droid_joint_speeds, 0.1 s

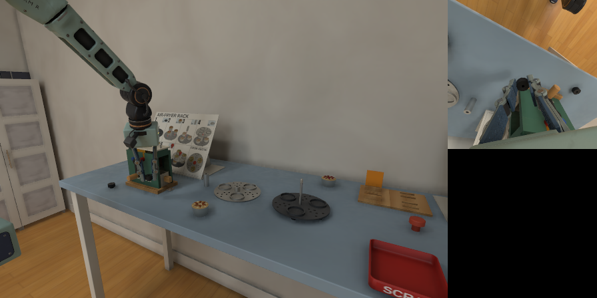R joints 65 24 48 118 -7 37 -53, 462 -120 102, 21 17 -96, -61 79 1, 25. Torso joints 348. Base. Camera -80 -693 373, 86 45 -25, 46 -89 -2

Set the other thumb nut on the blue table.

[-0.36, 0.28, -0.45, 0.17, -0.26, -0.57, 0.42, 0.89, 0.000, 0.000, 0.000, 0.00]
